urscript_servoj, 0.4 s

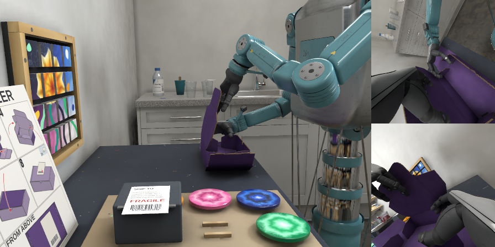R joints -6 11 -2 84 113 -46 -32, 408 -118 68, 14 98 -16, 99 -12 13, 61, tips 18 10 125, 21 84 125, 4 86 126. L joints 50 9 -63 108 31 -87 -27, 430 -33 174, 48 26 -84, -4 96 28, 51, tips 15 -1 125, 15 -92 125, 6 -44 74. Torso joints 375. Base. Camera 690 958 322, -14 -97 -18, -99 15 -2
servoj([-0.1033, 0.1923, -0.0330, 1.4679, 1.9752, -0.8014, -0.5523]) # right
rq_move(94) # right
set_thumb([0.018, 0.010, 0.125]) # right
set_index([0.021, 0.084, 0.125]) # right
set_middle([0.004, 0.086, 0.126]) # right
servoj([0.8754, 0.1653, -1.1030, 1.8816, 0.5352, -1.5232, -0.4625]) # left
rq_move(118) # left
set_thumb([0.015, -0.001, 0.125]) # left
set_index([0.015, -0.092, 0.125]) # left
set_middle([0.006, -0.044, 0.074]) # left
set_torso([0.375])
set_base([0.000, 0.000, 0.0000])

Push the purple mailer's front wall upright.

servoj([-0.0941, 0.1882, -0.0364, 1.4220, 1.9784, -0.8116, -0.5507]) # right
set_thumb([0.008, 0.007, 0.124]) # right
set_index([0.021, 0.085, 0.125]) # right
set_middle([-0.002, 0.082, 0.125]) # right
servoj([1.0150, 0.0655, -1.0025, 1.5189, 0.7430, -1.4763, -0.6406]) # left
set_middle([0.007, -0.044, 0.074]) # left
set_base([0.000, 0.000, 0.0003])
